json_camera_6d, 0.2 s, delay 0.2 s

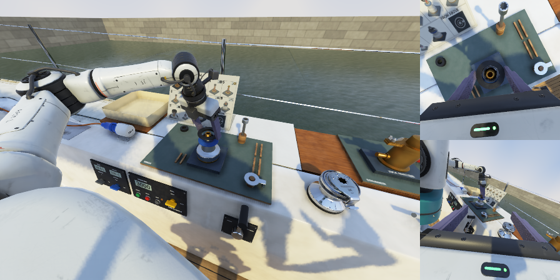R 355 226 74, -47 -52 72, 86 -46 22, 128. L -5 -33 553, 21 54 82, 79 39 -46, 83. Base. Head 33 40. Camera 495, 0 -76 -65
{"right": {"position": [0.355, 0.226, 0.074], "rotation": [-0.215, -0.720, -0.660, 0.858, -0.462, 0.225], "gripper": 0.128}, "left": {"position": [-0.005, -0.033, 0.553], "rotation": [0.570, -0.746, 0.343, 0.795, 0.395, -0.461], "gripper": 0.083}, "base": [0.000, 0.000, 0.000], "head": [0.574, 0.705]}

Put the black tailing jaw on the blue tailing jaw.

{"right": {"position": [0.355, 0.226, 0.074], "rotation": [-0.215, -0.719, -0.661, 0.858, -0.463, 0.225], "gripper": 0.128}, "left": {"position": [-0.005, -0.018, 0.566], "rotation": [0.571, -0.746, 0.343, 0.794, 0.395, -0.462], "gripper": 0.077}, "base": [0.000, 0.000, 0.000], "head": [0.572, 0.705]}
